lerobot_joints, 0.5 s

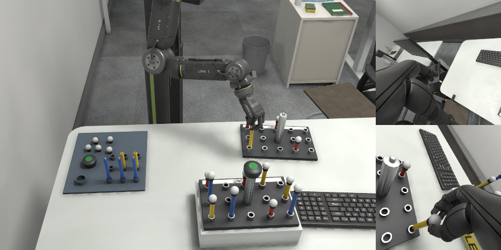R joints -9 19 3 111 4 -72 30, 432 -322 134, -5 4 -100, 91 -41 -7, 14, tips 12 26 104, 20 52 105, 4 53 104, -8 37 47, -18 35 43. L joints 124 3 -99 70 90 -81 67, 565 -67 613, 0 0 -100, -100 0 0, 81, tips 13 10 103, 18 -89 104, 3 -90 105, -11 -90 102, -24 -88 86. Torso joints 862. Base. Camera 677 -1301 957, -35 68 -64, 89 46 1
{"right_j1.pos": -8.6, "right_j2.pos": 19.2, "right_j3.pos": 2.7, "right_j4.pos": 111.0, "right_j5.pos": 4.4, "right_j6.pos": -72.4, "right_j7.pos": 29.9, "right_grip.pos": 17, "right_thumb_x.pos": 11.8, "right_thumb_y.pos": 26.3, "right_thumb_z.pos": 103.9, "right_index_x.pos": 19.8, "right_index_y.pos": 52.4, "right_index_z.pos": 104.9, "right_middle_x.pos": 4.3, "right_middle_y.pos": 53.0, "right_middle_z.pos": 104.4, "right_ring_x.pos": -8.3, "right_ring_y.pos": 36.6, "right_ring_z.pos": 46.9, "right_little_x.pos": -18.3, "right_little_y.pos": 35.4, "right_little_z.pos": 42.7, "left_j1.pos": 124.4, "left_j2.pos": 3.4, "left_j3.pos": -98.5, "left_j4.pos": 70.5, "left_j5.pos": 90.4, "left_j6.pos": -81.0, "left_j7.pos": 67.2, "left_grip.pos": 100, "left_thumb_x.pos": 12.6, "left_thumb_y.pos": 10.3, "left_thumb_z.pos": 103.3, "left_index_x.pos": 17.8, "left_index_y.pos": -89.1, "left_index_z.pos": 104.2, "left_middle_x.pos": 3.3, "left_middle_y.pos": -89.5, "left_middle_z.pos": 105.2, "left_ring_x.pos": -10.6, "left_ring_y.pos": -90.1, "left_ring_z.pos": 102.1, "left_little_x.pos": -23.6, "left_little_y.pos": -87.9, "left_little_z.pos": 85.7, "t1.pos": 861.7, "forward.pos": 0.0, "left.pos": 0.0, "turn_left.pos": 0.0}

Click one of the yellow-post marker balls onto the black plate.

{"right_j1.pos": -9.5, "right_j2.pos": 18.7, "right_j3.pos": 2.4, "right_j4.pos": 110.9, "right_j5.pos": 3.8, "right_j6.pos": -71.2, "right_j7.pos": 30.2, "right_grip.pos": 0, "right_thumb_x.pos": 13.4, "right_thumb_y.pos": 37.7, "right_thumb_z.pos": 100.7, "right_index_x.pos": 18.8, "right_index_y.pos": 46.9, "right_index_z.pos": 103.2, "right_middle_x.pos": 5.2, "right_middle_y.pos": 47.5, "right_middle_z.pos": 102.7, "right_ring_x.pos": -8.3, "right_ring_y.pos": 36.3, "right_ring_z.pos": 47.0, "right_little_x.pos": -18.1, "right_little_y.pos": 35.5, "right_little_z.pos": 42.8, "left_j1.pos": 124.4, "left_j2.pos": 3.4, "left_j3.pos": -98.5, "left_j4.pos": 70.4, "left_j5.pos": 90.4, "left_j6.pos": -81.0, "left_j7.pos": 67.1, "left_grip.pos": 100, "left_thumb_x.pos": 12.6, "left_thumb_y.pos": 10.3, "left_thumb_z.pos": 103.3, "left_index_x.pos": 17.8, "left_index_y.pos": -89.1, "left_index_z.pos": 104.2, "left_middle_x.pos": 3.3, "left_middle_y.pos": -89.5, "left_middle_z.pos": 105.2, "left_ring_x.pos": -10.6, "left_ring_y.pos": -90.1, "left_ring_z.pos": 102.1, "left_little_x.pos": -23.6, "left_little_y.pos": -87.9, "left_little_z.pos": 85.7, "t1.pos": 861.7, "forward.pos": 0.0, "left.pos": 0.0, "turn_left.pos": 0.0}
